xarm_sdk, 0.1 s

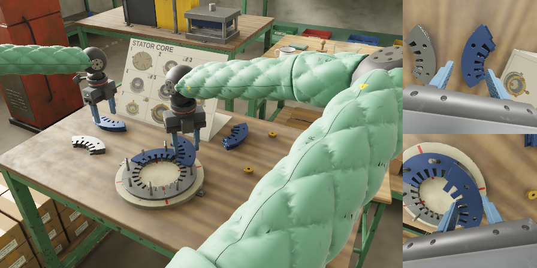R 742 46 97, 0 0 -100, 65 -76 0, 49. L 846 436 60, 0 -1 -100, 99 -13 0, 66. Base. Camera 50 -356 677, 74 38 -56, 43 -90 -3
right.set_servo_cartesian([742.5, 46.1, 97.4, -179.9, 0.0, 40.6])
right.set_gripper_position(382)
left.set_servo_cartesian([845.9, 436.1, 60.2, -179.8, 0.3, 82.8])
left.set_gripper_position(513)
base.move(0.0, 0.0, 0.0)

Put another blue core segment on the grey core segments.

right.set_servo_cartesian([742.8, 46.4, 97.0, -179.9, 0.1, 40.6])
right.set_gripper_position(305)
left.set_servo_cartesian([846.4, 437.7, 57.7, -179.8, 0.4, 83.5])
